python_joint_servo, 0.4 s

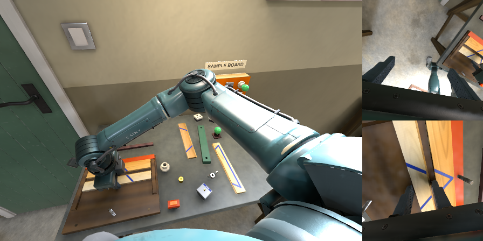R joints 92 4 -112 91 -100 71 17, 437 35 34, 19 -6 -98, 94 -29 19, 39. L joints -35 129 40 92 121 -87 26, 458 349 288, 0 0 -100, 0 -100 0, 110. Torso joints 390. Base. Head -28 39. Camera 104 -41 509, 68 -37 -63, -48 -88 0
right.servo_j([1.602, 0.067, -1.948, 1.584, -1.743, 1.246, 0.299])
right.gripper.move(0.039)
left.servo_j([-0.614, 2.246, 0.693, 1.613, 2.106, -1.514, 0.449])
left.gripper.move(0.110)
torso.move(0.390)
base.move(0.000, 0.000, 0.000)
head.move(-0.497, 0.681)

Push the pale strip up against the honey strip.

right.servo_j([1.614, 0.064, -1.967, 1.571, -1.787, 1.243, 0.307])
